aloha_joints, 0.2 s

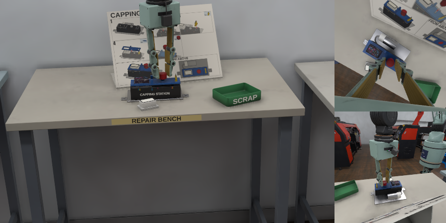R joints -34 55 84 0 40 -81, 777 503 103, 0 0 -100, 91 42 0, 37. Torso joints 258. Camera 725 -1383 702, 3 93 -37, 100 -5 -4
[-0.592, 0.965, 1.468, 0.004, 0.706, -1.416, 0.21, 0.258]

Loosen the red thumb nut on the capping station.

[-0.593, 0.966, 1.465, 0.000, 0.711, -1.070, 0.21, 0.258]
